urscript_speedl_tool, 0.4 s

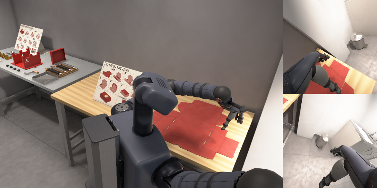R 540 770 404, 0 100 0, 88 0 47, 96, tips 15 -12 123, 21 106 124, 4 106 125, -13 107 122, -28 104 102. L 467 677 892, 0 100 0, -88 0 -47, 96, tips 15 12 123, 21 -106 124, 4 -106 125, -13 -107 122, -28 -104 102. Base. Camera 1696, 1 50 87, 100 -2 0

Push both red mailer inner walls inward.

speedl(in_tool([0.002, 0.000, -0.001, 0.00, 0.00, 0.00]), a=5) # right
rq_move(0) # right
set_thumb([0.000, 0.000, 0.000]) # right
set_index([0.000, 0.000, 0.000]) # right
set_middle([0.000, 0.000, 0.000]) # right
set_ring([0.000, 0.000, 0.000]) # right
set_little([0.000, 0.000, 0.000]) # right
speedl(in_tool([0.000, 0.000, 0.000, 0.00, 0.00, 0.00]), a=5) # left
rq_move(0) # left
set_thumb([0.000, 0.000, 0.000]) # left
set_index([0.000, 0.000, 0.000]) # left
set_middle([0.000, 0.000, 0.000]) # left
set_ring([0.000, 0.000, 0.000]) # left
set_little([0.000, 0.000, 0.000]) # left
set_base([0.000, 0.000, 0.598])
